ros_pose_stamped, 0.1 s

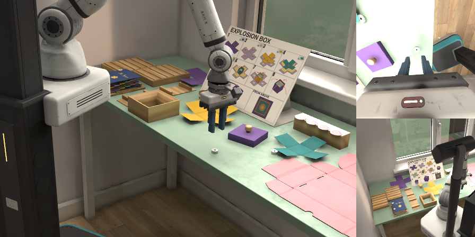R 219 -465 58, 0 0 -100, -90 43 0, 30. Base. Camera -1118 -1030 713, 81 43 -40, 47 -88 3
pose: {position: {x: 0.2186, y: -0.4652, z: 0.0576}, orientation: {x: -0.534, y: 0.845, z: -0.001, w: 0.001}}
gripper: {position: 0.0299}
base: {forward: 0.0000, left: 0.0000, turn_left: 0.000}

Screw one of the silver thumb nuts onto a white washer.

pose: {position: {x: 0.2153, y: -0.4716, z: 0.0223}, orientation: {x: -0.535, y: 0.845, z: -0.003, w: -0.001}}
base: {forward: -0.0001, left: 0.0000, turn_left: 0.000}
